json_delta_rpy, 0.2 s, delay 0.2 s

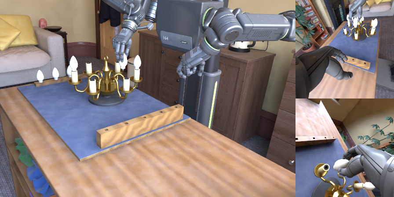R 438 -2 237, 6 -4 -100, 93 37 4, 24, tips 12 21 104, 20 58 105, 6 58 105, -9 35 47, -18 36 43. L 396 314 249, -40 -17 -90, -65 74 14, 37, tips 12 -14 105, 20 -64 106, 5 -64 106, -9 -34 55, -18 -33 50. Base. Camera 1094 820 521, -64 -65 -40, -73 69 4

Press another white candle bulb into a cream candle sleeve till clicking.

{"right": {"position": {"x": 0.1, "y": -0.7, "z": -0.7}, "grip": 0.11}, "left": {"position": {"x": 0.0, "y": -0.6, "z": 0.2}}}
